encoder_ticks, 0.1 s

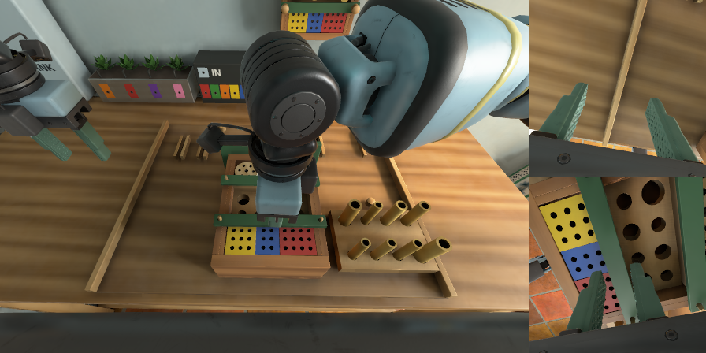R joints 129 18 -88 118 101 -90 14, 360 -17 130, 0 0 -100, 100 -6 0, 27. L joints 145 63 -104 113 104 -93 49, 455 319 165, 1 -1 -100, -1 -100 1, 61. Torso joints 382. Base. Head 0 53. Camera 197 0 436, 60 0 -80, 0 -100 0
3513,2249,1052,3396,3196,1021,2212,27,3695,2760,864,3333,3236,986,2603,61,382,0,0,2048,2048,2651

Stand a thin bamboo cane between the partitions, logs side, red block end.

3533,2336,1057,3435,3224,1012,2308,26,3691,2759,862,3334,3234,990,2604,61,385,0,0,2048,2047,2650
